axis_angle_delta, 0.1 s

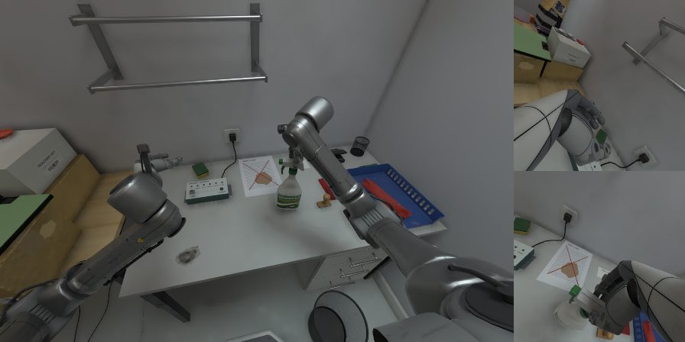R 636 -261 1013, -17 4 -98, 95 -24 -17, 19, tips 15 30 134, 25 65 135, 6 66 135, -11 65 131. L 628 153 1096, 78 -51 -37, -46 -86 21, 34, tips 14 -25 134, 25 -75 135, 6 -76 135, -11 -77 131. Base. Head -11 43. Camera 138 -17 1466, 71 -15 -68, -20 -98 0

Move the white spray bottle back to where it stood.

right position: 0.0 0.0 0.2; rotation: 0.33 0.94 0.07 0.2; gripper: 0.4; thumb: 0.1 2.8 -1.0; index: -0.3 -1.6 -0.6; middle: 0.0 -0.9 -0.4; ring: 0.0 -0.4 -0.1
left position: 0.0 0.0 0.0; gripper: 3.4; thumb: -0.1 0.1 0.0
base: -0.2 0.0 0.0
